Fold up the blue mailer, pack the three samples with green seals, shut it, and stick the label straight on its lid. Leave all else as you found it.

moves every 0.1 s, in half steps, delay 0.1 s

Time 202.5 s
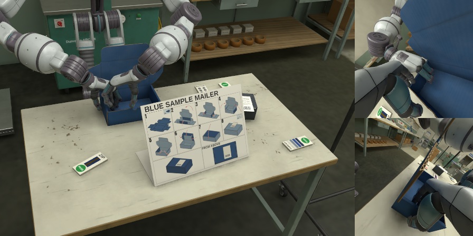C539 R439744567501600501593499538033t521531653i530585655m506585655e319673606 L460727553496600492599503490066t521485653i530399655m506399655e524673654

hold
hold
hold
R499500504 L500500500
hold
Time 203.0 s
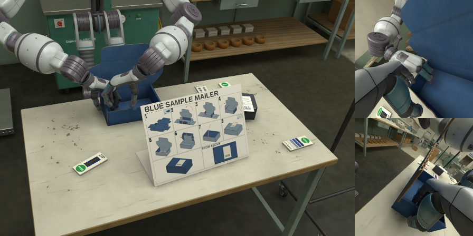C539 R439744567501600501593499538033t521531653i530585655m506585655e319673606 L460727553496600492599503490066t521485653i530399655m506399655e524673654

hold
hold
Rt500499500i500501500 L527472506
R500496500m500501500 L558446515500498500500t500498500i500502500m500502500
R500470500 L586450536502490500500t500497500m500501500
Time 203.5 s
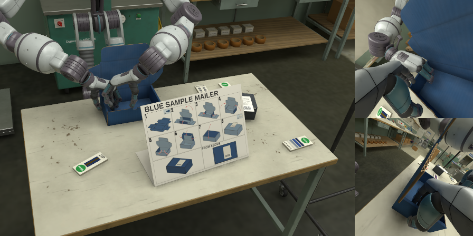C539 R439744568501600501593499538033t521531653i530585655m506585655e319673606 L461725553496600492599503490065t521485653i530399655m506399655e525673655

R500442502e490472490 L597480559508480500500t501490499i500506499m500504499
R500418502e485462484 L605492569508474500500t500498500i500502500m500503500
R495406497e485460484 L604490567508474500500t500497500i500504500m500505500
R468428476504500501500t500497500i500503500m500503500e479466491 L602494566510476500500t500499500m500501500
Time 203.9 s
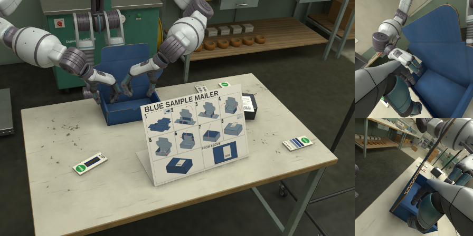C539 R439733568501600500593499538035t521530654i530585655m506586655e317668604 L481718564497600495600503502055t522479653i530403654m506402654e541671668

R439452451505502503500t500499500i500500499m500500499 L600492566510476500500t500487498i500509499m500503499e567486585
R422468437505502503500t500497500i500503500m500503500 L602492566508476500500t500499500i500502500m500502500e564482586
R422468437503502503500t501500500i500501500m500500499 L602490564508474500500t500494500i500505500m500504500e558482587
R423470441505502503500t500496500i500504500m500504500 L601492568510474500500t500506501i500497500m500501500e552482586
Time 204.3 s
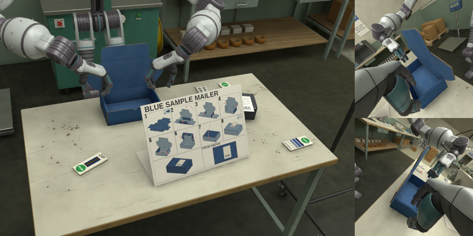C539 R428720559500600503593499537037t521529654i530587654m506587654e311661603 L503716578498600500598502521044t522472652i529409654m506405654e556669687

R428470445t500494500i500506500m500506500 L595492562508478500500e546478578
R457480464503500503500i500505500 L561496538506486499500m500499500
R485494486 L522500513
hold
